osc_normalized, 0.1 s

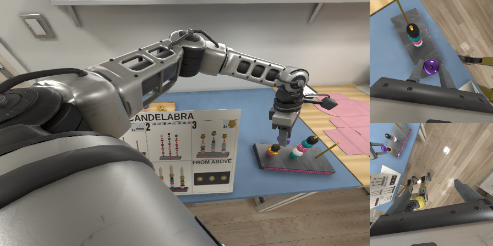R 346 -312 523, 0 0 -100, 0 -100 0, 110. L 532 -7 143, 1 -42 -91, -100 -1 0, 38. Base. Head 44 48. Camera 97 55 518, 48 47 -74, 70 -72 0

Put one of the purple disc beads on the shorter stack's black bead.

[0.000, 0.000, 0.000, 0.000, 0.000, 0.000, -1.00, -0.001, 0.001, -0.075, 0.000, 0.000, 0.000, 0.49, 0.000, 0.000, 0.000, 0.000, 0.000]
